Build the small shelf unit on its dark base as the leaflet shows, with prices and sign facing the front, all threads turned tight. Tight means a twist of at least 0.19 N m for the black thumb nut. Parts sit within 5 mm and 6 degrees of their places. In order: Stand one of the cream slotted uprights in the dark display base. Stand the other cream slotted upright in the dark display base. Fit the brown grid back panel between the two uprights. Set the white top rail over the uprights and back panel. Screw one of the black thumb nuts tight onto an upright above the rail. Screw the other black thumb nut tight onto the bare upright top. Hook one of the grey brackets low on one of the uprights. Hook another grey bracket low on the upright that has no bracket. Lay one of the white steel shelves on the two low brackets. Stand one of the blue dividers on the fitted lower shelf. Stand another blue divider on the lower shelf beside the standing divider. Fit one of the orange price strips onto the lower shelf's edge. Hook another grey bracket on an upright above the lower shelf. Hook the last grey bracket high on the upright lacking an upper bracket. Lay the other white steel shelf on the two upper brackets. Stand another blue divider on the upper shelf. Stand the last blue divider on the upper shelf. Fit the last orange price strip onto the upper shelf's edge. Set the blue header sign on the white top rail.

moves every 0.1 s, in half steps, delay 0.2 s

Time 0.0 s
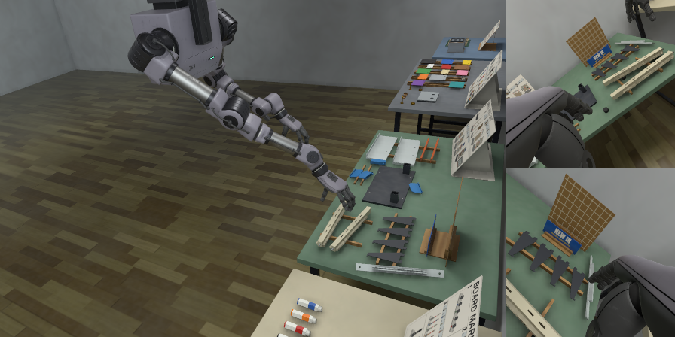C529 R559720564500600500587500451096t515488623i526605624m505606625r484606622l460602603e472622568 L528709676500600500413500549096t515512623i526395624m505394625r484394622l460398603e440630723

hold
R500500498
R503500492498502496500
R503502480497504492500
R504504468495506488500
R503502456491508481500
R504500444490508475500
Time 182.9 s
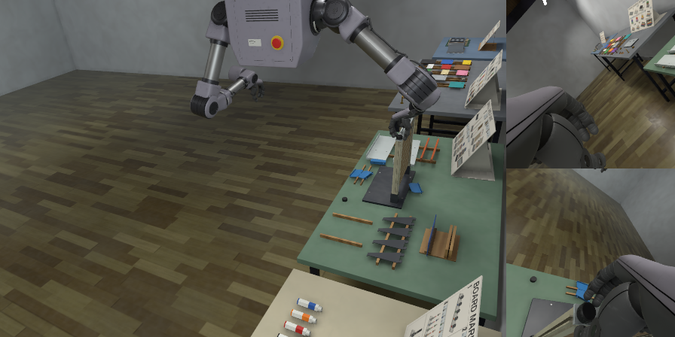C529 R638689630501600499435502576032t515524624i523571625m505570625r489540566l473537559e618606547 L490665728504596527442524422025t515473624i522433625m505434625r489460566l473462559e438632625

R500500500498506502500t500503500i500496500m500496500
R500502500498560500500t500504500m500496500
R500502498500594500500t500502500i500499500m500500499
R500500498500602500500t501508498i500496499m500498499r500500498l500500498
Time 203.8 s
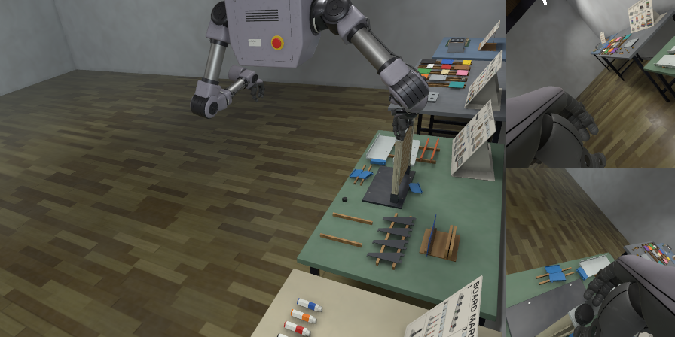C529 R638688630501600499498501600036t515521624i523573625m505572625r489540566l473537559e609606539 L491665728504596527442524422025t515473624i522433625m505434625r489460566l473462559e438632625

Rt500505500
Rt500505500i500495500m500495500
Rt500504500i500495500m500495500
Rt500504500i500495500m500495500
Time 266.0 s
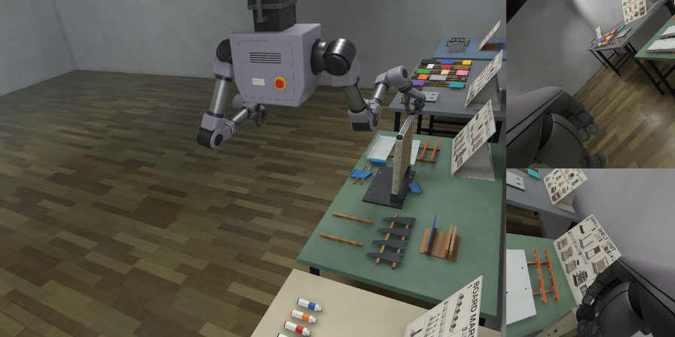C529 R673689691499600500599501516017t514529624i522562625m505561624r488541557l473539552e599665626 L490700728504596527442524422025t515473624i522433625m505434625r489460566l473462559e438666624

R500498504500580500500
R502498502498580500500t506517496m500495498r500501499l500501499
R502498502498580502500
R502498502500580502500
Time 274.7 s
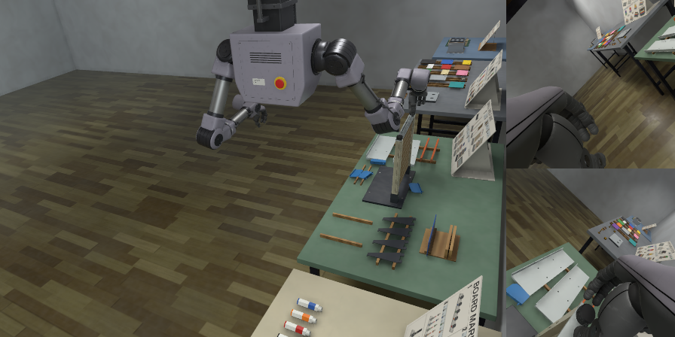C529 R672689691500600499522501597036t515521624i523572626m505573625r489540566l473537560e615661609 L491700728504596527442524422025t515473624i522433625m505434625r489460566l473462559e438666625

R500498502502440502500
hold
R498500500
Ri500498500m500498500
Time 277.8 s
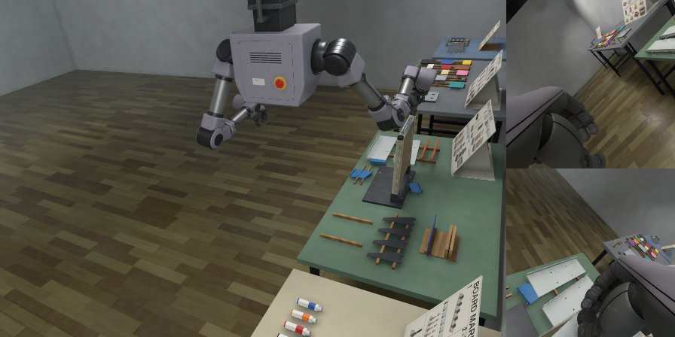C529 R672688691500600500509500600016t512526624i521556625m505559626r488542556l472539552e619658609 L490700728504596527442524422025t515473624i522433625m505434625r489460566l473462559e438666625

R500500498500580500500
R500500500500562500500
hold
R504500496498504498500t505530488i499488495m500481490
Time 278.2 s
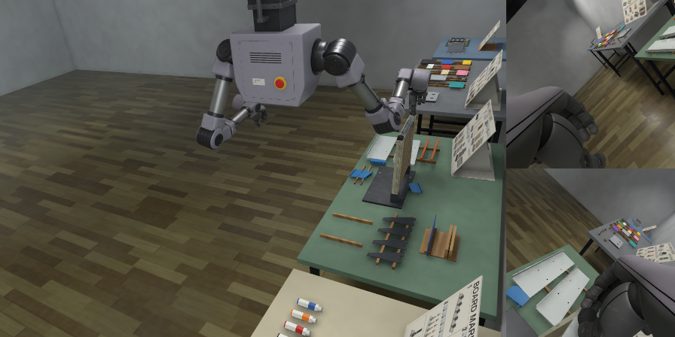C529 R672688691499600501537500593015t512527624i521556625m505560626r488543556l472540551e614662609 L490700728504596527442524422025t515473624i522433625m505434625r489460566l473462559e438666625

Rt499525490m500480490
hold
R504498494498500500500t498517494i499492497m500484493
Rt499506498i500498499m500495498
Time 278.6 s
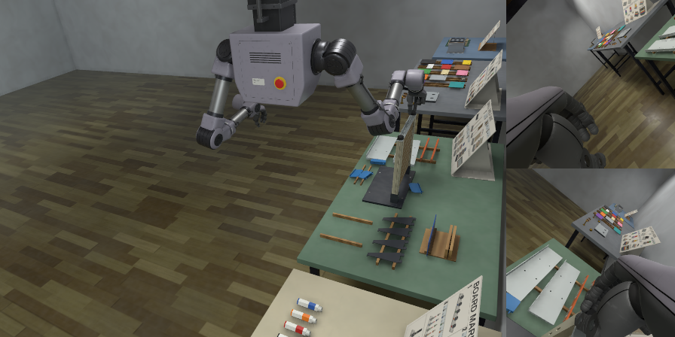C529 R672689692500600501548499588007t521534623i521552624m505560625r488543556l472540551e611663610 L490700728504596527442524422025t515473624i522433625m505434625r489460566l473462559e438666625

Rt500500499i500500499m500500499
Rt500500499i500500499m500501500
Ri500500499
R502500496t499500500m500500499
Rt500498500i500501500m500502499
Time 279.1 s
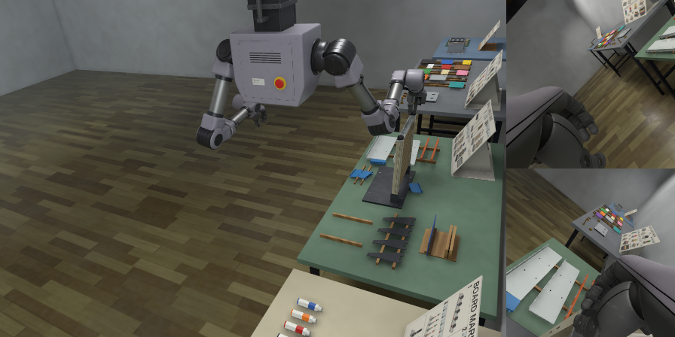C529 R672688691500600501548500588012t521532623i521556624m505563626r488543556l472540551e611663610 L490700728504596527442524422025t515473624i522433625m505434625r489460566l473462559e438666625

Rt498493501i501509500m500506499r500499503l500499502
Rt495487501i501515500m500511499r500499505l500499504
Rt495488501i502519500m500510500r500499505l500499505
Rt496493501i501512501r500499505l500499505
Rt498499501i500504501m500501501r500499505l500499504
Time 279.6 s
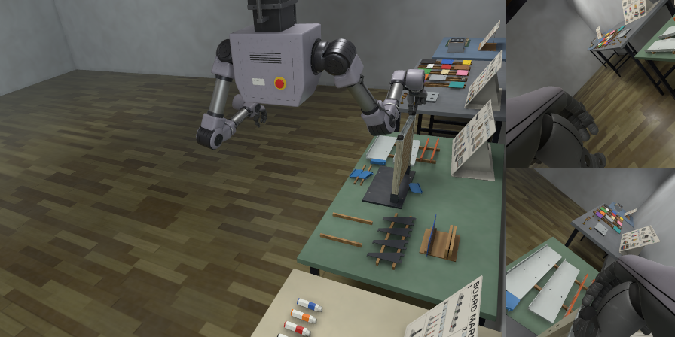C529 R672688691500600500548500588026t519525623i522564624m505569625r488542559l472539553e611663610 L491700728504596527442524422025t515473624i522433625m505434625r489460566l473462559e438666625

Rl500499503
R500494500l500499502
R500488500
R500478500
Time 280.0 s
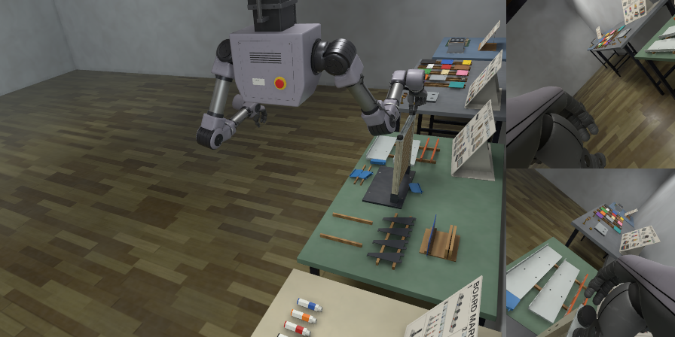C529 R672688691500600500548500588041t515519625i523575625m505574626r489540565l473538558e611663610 L490700728504596527442524422025t515473624i522433625m505434625r489460566l473462559e438666625

R500472500
R500470500
R502474500
R500486500
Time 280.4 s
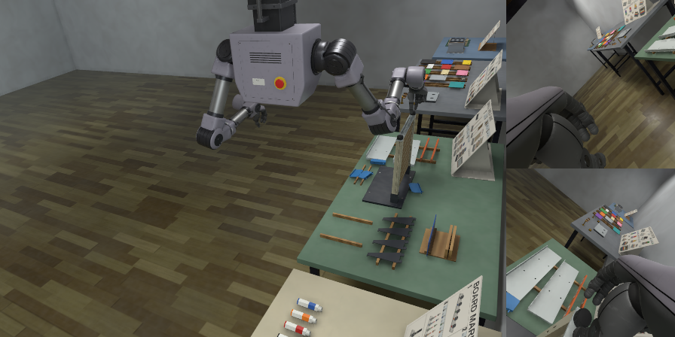C529 R672684691500600500548500588040t515519625i523575625m505574626r489540566l473537559e613662610 L490700728504596527442524422025t515473624i522433625m505434625r489460566l473462559e438666625

R500494500
hold
hold
hold
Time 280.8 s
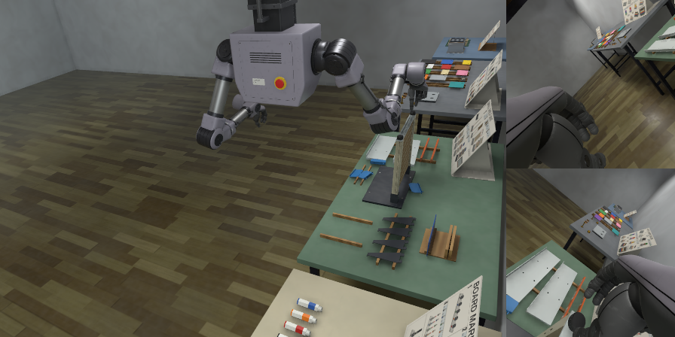C529 R672681691500600500548500588040t515519625i523575625m505574626r489540566l473537559e614662611 L490700728504596527442524422025t515473624i522433625m505434625r489460566l473462559e438666625

Rt499497500i500504501m500496498
Rt499487501i501514502m500482487
Rt500476500i502524501m500472469
Rt500474498i502523498m500478460
Rt501481497i502515497m500489468
hold
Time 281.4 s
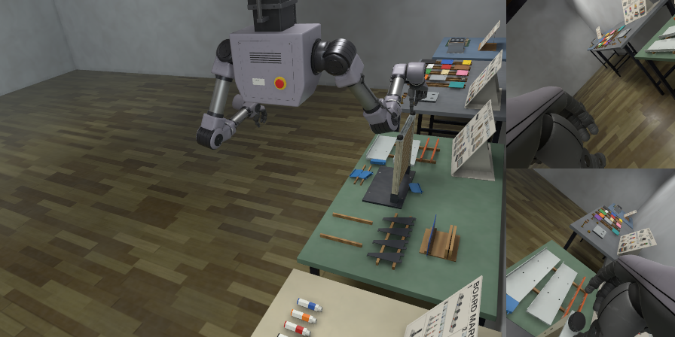C529 R672681691500600500548500588050t515507626i524590628m505555610r489540566l473537559e614662611 L490700728504596527442524422025t515473624i522433625m505434625r489460566l473462559e438666625

Rt500496499m500498493
Rm500500495
Rm500500496
hold
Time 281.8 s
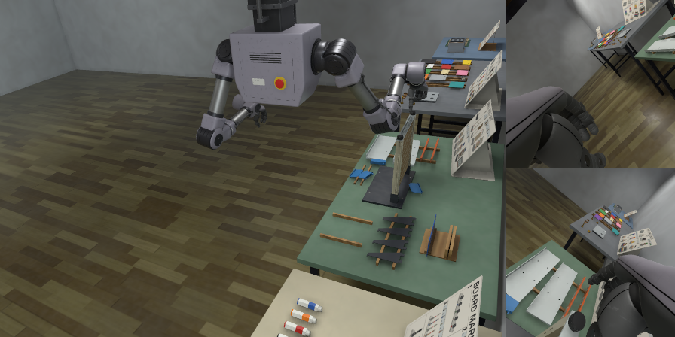C529 R672681691500600500548500588070t515488623i526602625m505544578r489540566l473537559e614662611 L490700728504596527442524422025t515473624i522433625m505434625r489460566l473462559e438666625

hold
hold
B497496493
B490487478
B482477460
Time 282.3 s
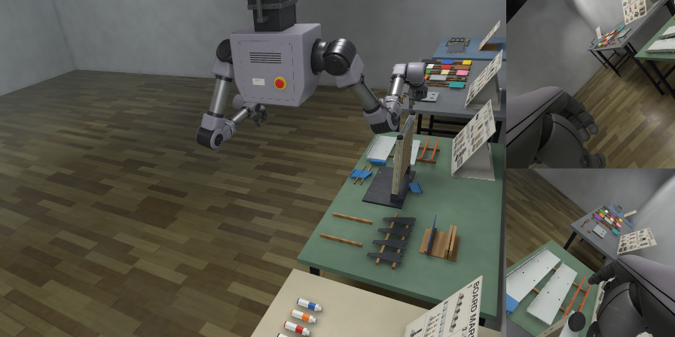C529 R672681691500600500548500588071t515487623i526603625m505544574r489540566l473537559e614662611 L490700728504596527442524422025t515473624i522433625m505434625r489460566l473462559e438666625

B476469446
B472464438
B472465439
B477470448
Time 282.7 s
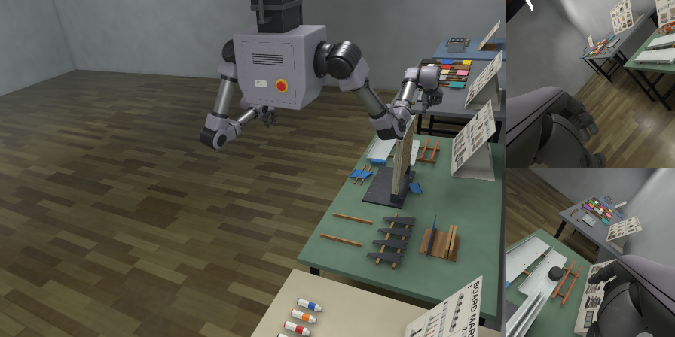C529 R683681665500600500557500582071t515487623i526603625m505544574r489540566l473537559e617662591 L506700720506596527435524428025t515473624i522433625m505434625r489460566l473462559e444666623

B484480464
B493490483
hold
R500500506
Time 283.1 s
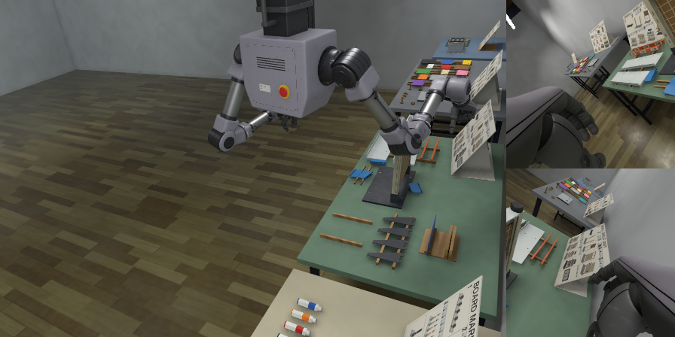C529 R695681622500600500569500573071t515487623i526603625m505544574r489540566l473537559e618662560 L528700704510596525425524439025t515473624i522433625m505434625r489460566l473462559e452666618

hold
hold
hold
hold
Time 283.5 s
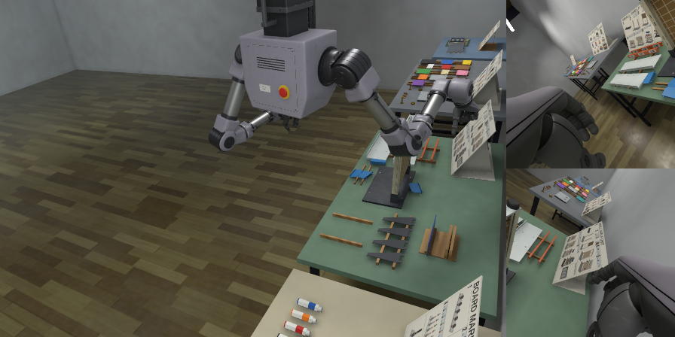C529 R695681622500600500569500572071t515487623i526603625m505544574r489540566l473537559e618661559 L529700704511596526424524440025t515473624i522433625m505434625r489460566l473462559e452666618

hold
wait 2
R486512495502498500500t500505501i500499500
R471526490t500510502i500496501
R455548485502496498500t500512501i499493500
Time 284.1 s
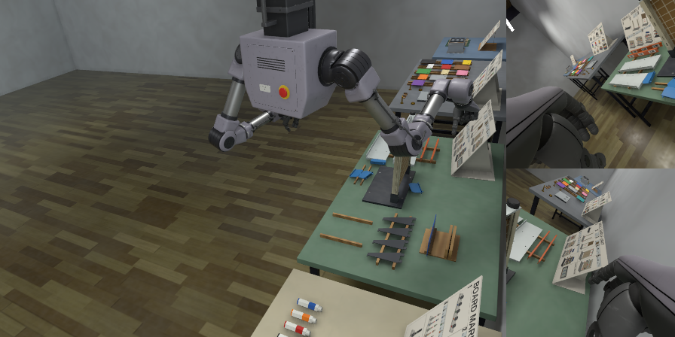C529 R695681622500600500569500572071t515488623i526603625m505544574r489540566l473537559e618661559 L529700704511596525424524440025t515473624i522433625m505434625r489460566l473462559e452666618

R449562482502494498500t500512500i499493499
R445576478502494500500t500511495i499494499
R446586476502494500500t500510490i499494497
R444592476t500510486i499492493
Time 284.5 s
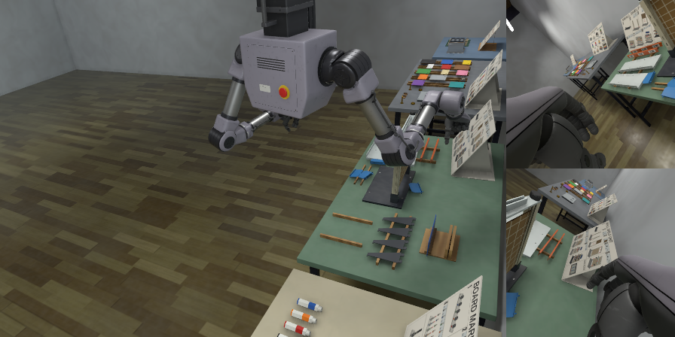C529 R685692618501600502566498575050t515502624i525592626m505544574r489540566l473537559e610666552 L529700704511596525424524440025t515473624i522433625m505434625r489460566l473462559e452666618

R442592474502496500500t500505492i499491489
R444588474502494500500t500504494i499491487
R442590472t500502497i500497493
R442586472500496502500t500500499i500499499
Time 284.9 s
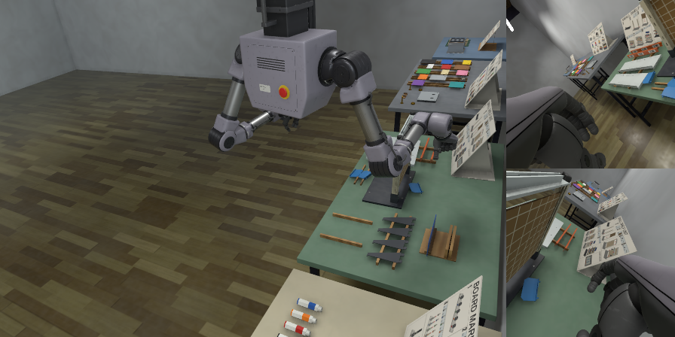C529 R673711613501600503564497577033t515514611i524581617m505544574r489540566l473537559e597671544 L529700704511596525424524440025t515473624i522433625m505434625r489460566l473462559e452666618

R440586470t500504498i500497500m500500499
R440586468500496500500t500500499i500499498m500500499
R436586469t500501500i500499499
R436582469t500499500i500501498m500500501
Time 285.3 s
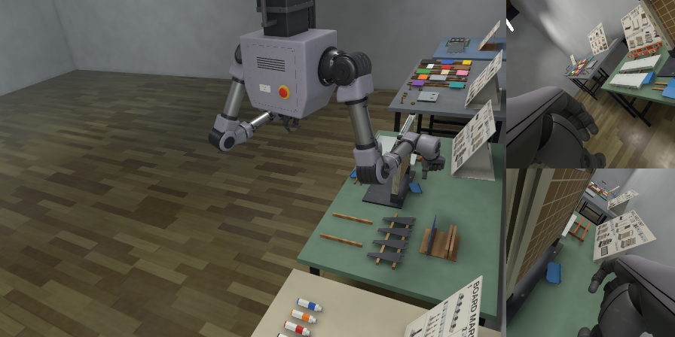C529 R661729607500600503562498579028t515517609i524577612m505544574r489540566l473537559e584673538 L529700704511596525424524440025t515473624i522433625m505434625r489460566l473462559e452666618

R434582469500498500500i500500499
R434580467500498498500
R432580467500498498500
R434574471
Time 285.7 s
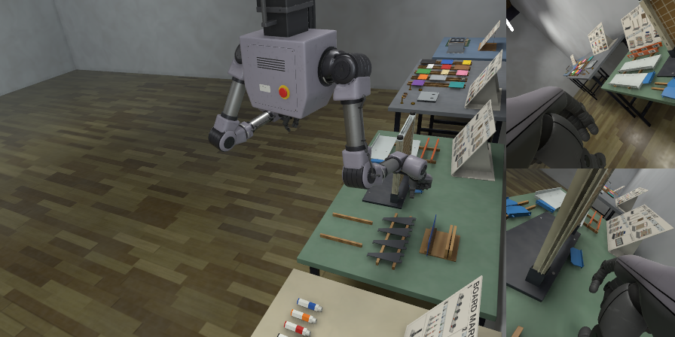C529 R647747601500600503560497580029t515516608i524577610m505544574r489540566l473537559e572674535 L529700704511596525424524440025t515473624i522433625m505434625r489460566l473462559e452666618

R442566474
R455552481
R465538484498500498500
R482520493
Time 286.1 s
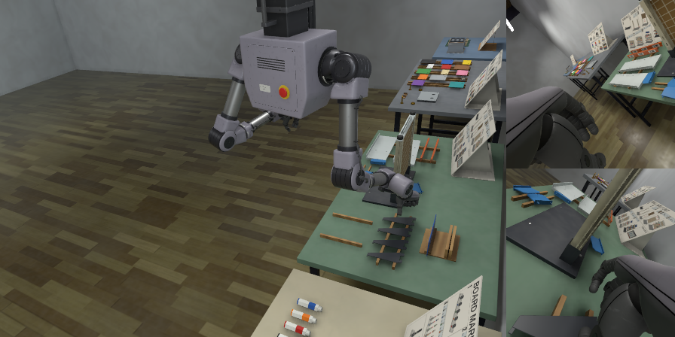C529 R634762594501600503560497580029t515516608i524577610m505544575r489540566l473537559e563674534 L529700704511596526424524440025t515473624i522433625m505434625r489460566l473462559e452666618

R494506498500500500500
hold
hold
hold
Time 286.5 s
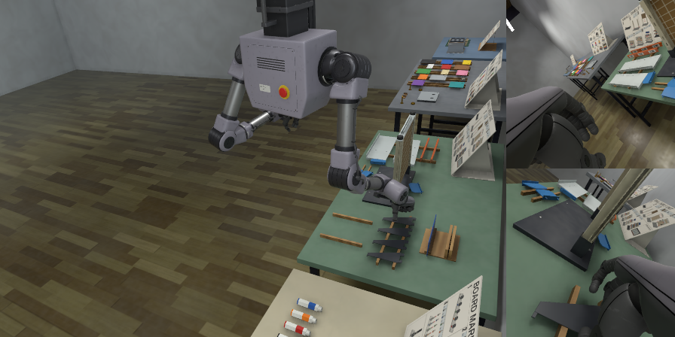C529 R631766593502600503560496580029t515516608i524577610m505544575r489540566l473537559e560674535 L529700704511596525424524440025t515473624i522433625m505434625r489460566l473462559e452666618

R500500500
R500500502
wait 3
R500506500
R500510500
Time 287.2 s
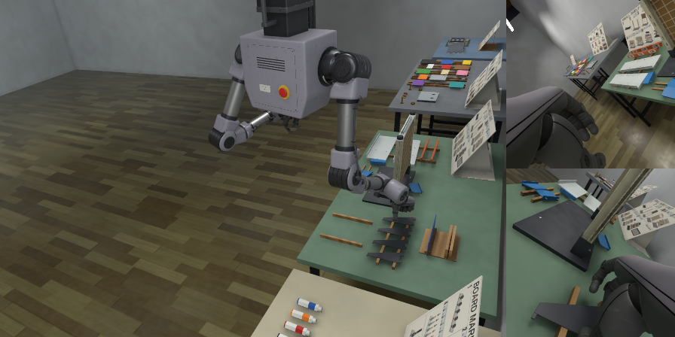C529 R631766593502600503560497580029t515516608i524577610m505544575r489540566l473537559e560674535 L529700704511596525424524440025t515473624i522433625m505434625r489460566l473462559e452666618

R502516500
R502518498498500500500
R502520500
R500520500
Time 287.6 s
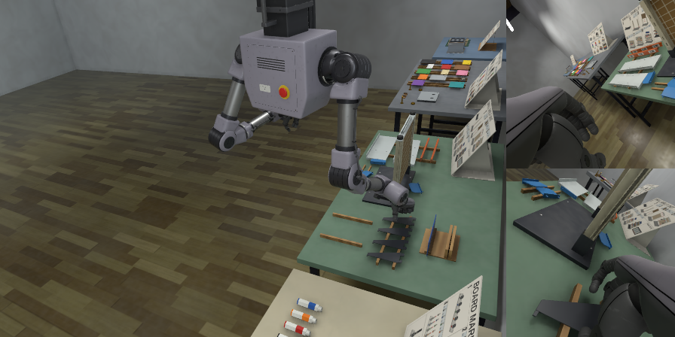C529 R631768593502600503560497580029t515516608i524577610m505544575r489540566l473537559e561674536 L529700704511596525424524440025t515473624i522433625m505434625r489460566l473462559e452666618

R498518500
R500516500
R500512500
R500510500
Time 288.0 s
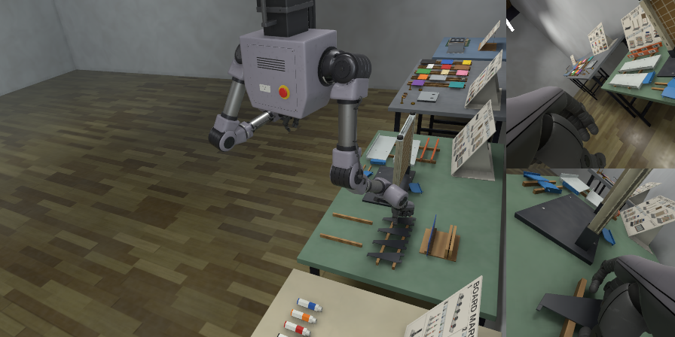C529 R631772593502600502560497580029t515516608i524577610m505544575r489540566l473537559e563675538 L529700704511596525424524440025t515473624i522433625m505434625r489460566l473462559e452666618

hold
hold
hold
Rt500503500i500496500
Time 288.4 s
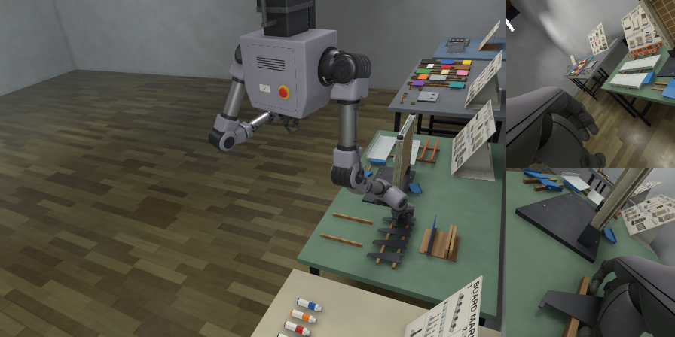C529 R631774593502600502560497580029t515516608i524577610m505544575r489540566l473537559e564675540 L529700704511596525424524440025t515473624i522433625m505434625r489460566l473462559e452666618

Rt500504500i499495500
Rt500505500i499495500
Rt500505500i499495500
Ri499495500
Rt500499500i500499500
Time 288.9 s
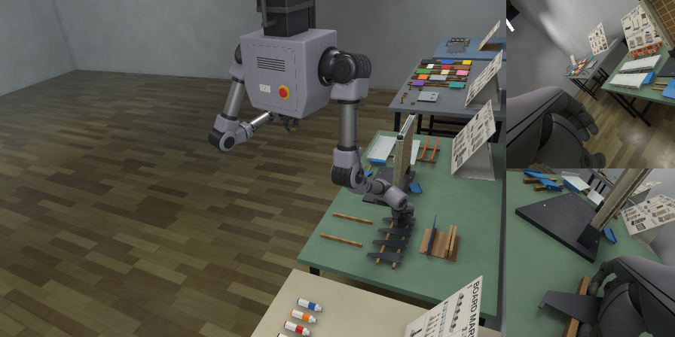C529 R631774593502600502560497580022t515520608i523572610m505544575r489540566l473537559e564675540 L529700704511596525424524440025t515473624i522433625m505434625r489460566l473462559e452666618

Rt501501499i500497498m500500499r500500499l500500499
Rt501505498i500494497m500500497r500500497l500500498
Rt501508498i500493497l500500497
Rm500500497r500500497
Rt500508499i499494499m500500497r500500497l500500498
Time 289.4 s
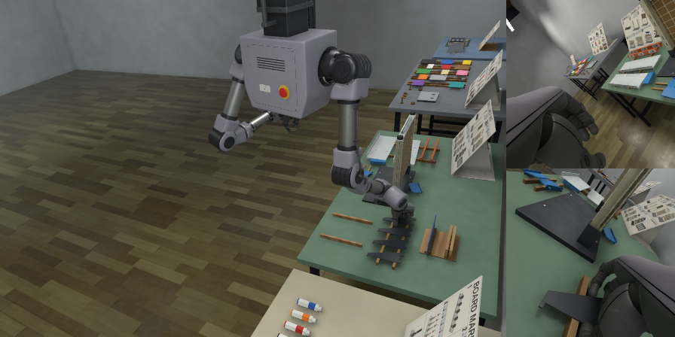C529 R631774593502600502560497580020t516521608i523569609m505544573r489540564l473537558e564675540 L529700704511596525424524440025t515473624i522433625m505434625r489460566l473462559e452666618

Rt500504500i500497500m500500497l500500498
R500500500m500500497r500501498l500501498
R502496500
R502486500
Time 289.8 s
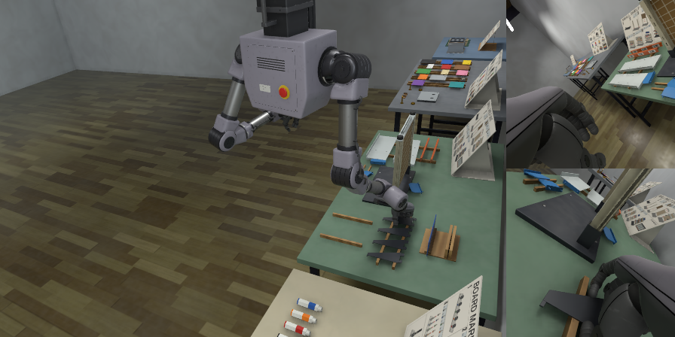C529 R631774593502600502560497580018t515522608i523568609m505544569r489540561l473537555e563675539 L529700704511596525424524440025t515473624i522433625m505434625r489460566l473462559e452666618

R500476500
R500470500
R500470500
R500478500
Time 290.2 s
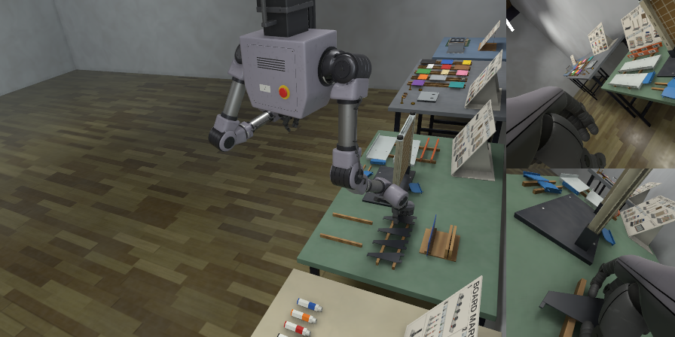C529 R631771593502600502560497580018t515523609i523569609m505544567r488541560l473538554e562675538 L529700704511596525424524440025t515473624i522433625m505434625r489460566l473462559e452666618

R500488500
hold
hold
hold
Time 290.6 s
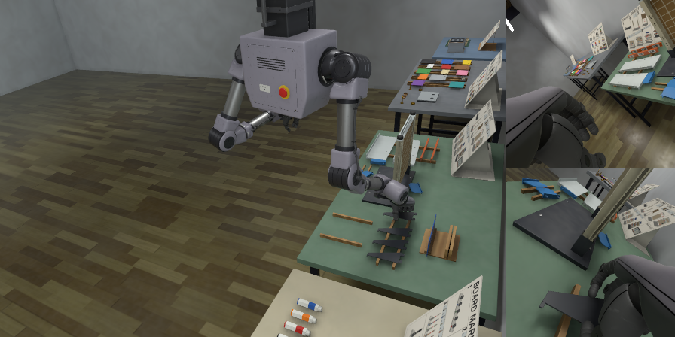C529 R631766593502600502560497580018t515523609i523569610m505544567r488541559l473538554e560674536 L529700704511596525424524440025t515473624i522433625m505434625r489460566l473462559e452666618

R493498487496502506500
R484494475491504509500
R471490456487508515500
R462488445483512521500
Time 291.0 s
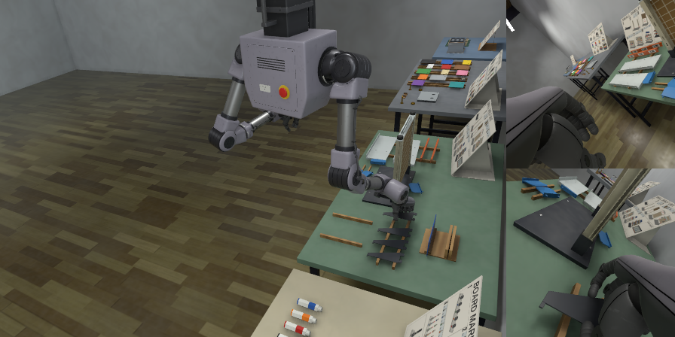C529 R630766592499600500560500580018t515523609i523569610m505544567r488541559l473538554e560674535 L529700704511596526424524440025t515473624i522433625m505434625r489460566l473462559e452666618

R456486435478514525500
R453486429476514524500
R449486424476514524500
R445488420474514526500
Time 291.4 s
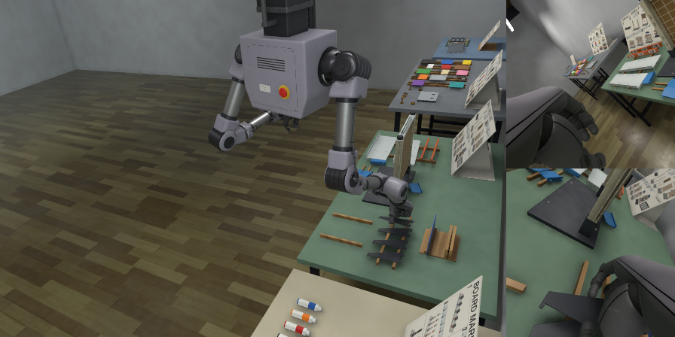C529 R621763579484598488566520573018t515523609i523569610m505544567r488541559l473538554e556671528 L529700704511596525424524440025t515473624i522433625m505434625r489460566l473462559e452666618

R448488418474514526500
R452490418476514524500
R455490421478514523500
R461492425480514523500
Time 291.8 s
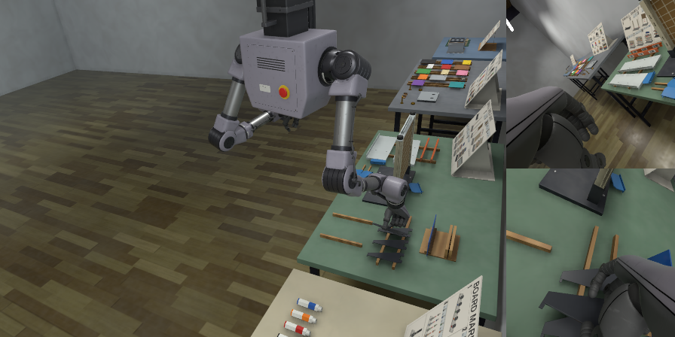C529 R609760562465590474567544560018t515523609i523569610m505544567r488541559l473538554e553667520 L529700704511596525424524440025t515473624i522433625m505434625r489460566l473462559e452666618

R472494442483510519500
R481496459487508513500
R489496481
R496498494498502502500
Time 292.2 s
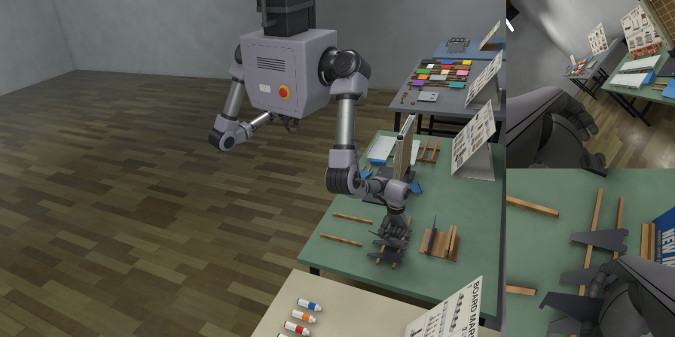C529 R601758547450579466564561547018t515523609i523569610m505544567r488541559l473538554e554663512 L529700704511596525424524440025t515473624i522433625m505434625r489460566l473462559e452666618

R500500500
hold
B500501501
B502502506
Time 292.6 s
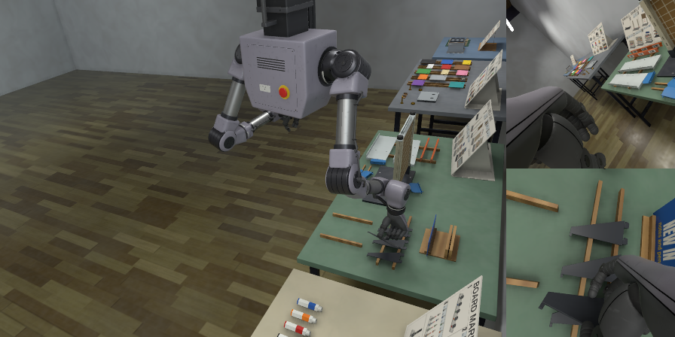C529 R600758546448578466564563545018t515523609i523569610m505544567r488541559l473538554e554662510 L529700704511596525424524440025t515473624i522433625m505434625r489460566l473462559e452666618

B506505516
B511509528
B515513539
B519516549
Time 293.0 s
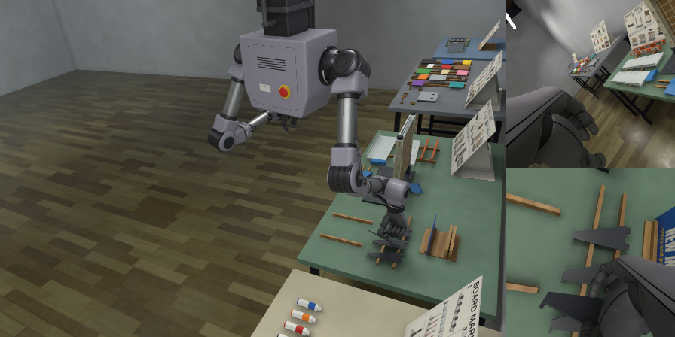C529 R601758550449578464562563547018t515523609i523569610m505544567r488541559l473538554e556662512 L525700706510596526426524437025t515473624i522433625m505434625r489460566l473462559e451666618

B521519559
B524522566
B526525573
B527526575
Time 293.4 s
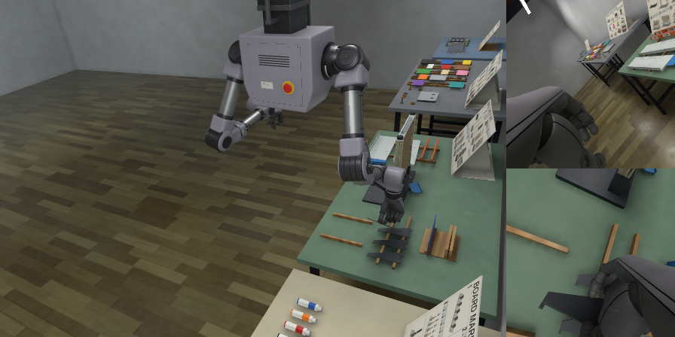C529 R607758573455578456554563556018t515523609i523569610m505544567r488541559l473538554e566662528 L508700716506596527437524427025t515473624i522433625m505434625r489460566l473462559e448666618

B528527579
B528527579
B528527580
B527526576
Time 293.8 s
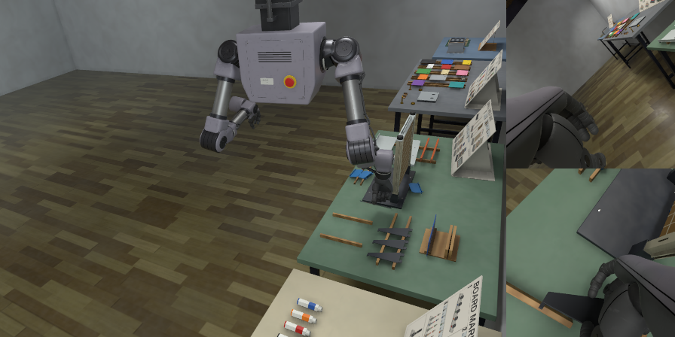C529 R607758609466578447540563567018t515523609i523569610m505544567r488541559l473538554e578662555 L479700726500596528455524414025t515473624i522433625m505434625r489460566l473462559e443666616

B526524572
B524522565
B521520559
B518517551
